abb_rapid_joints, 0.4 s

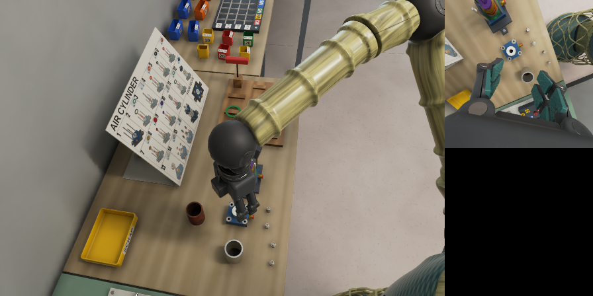R joints 139 29 66 111 -49 -80 4, 589 -13 199, 0 0 -100, -90 43 0, 67. Torso joints 454. Base. Camera 403 276 921, 33 -46 -83, -86 -51 -7
MoveAbsJ [139.3,29.0,65.6,110.5,-49.1,-80.5,4.0], vmax, fine, tool0;
g_MoveTo 66.9;
Set_torso [453.6];
Set_base [0.0,0.0,0.0];

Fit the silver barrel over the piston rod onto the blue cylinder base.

MoveAbsJ [137.0,22.8,65.7,113.0,-50.0,-73.4,10.3], vmax, fine, tool0;
Set_base [0.1,0.0,0.0];
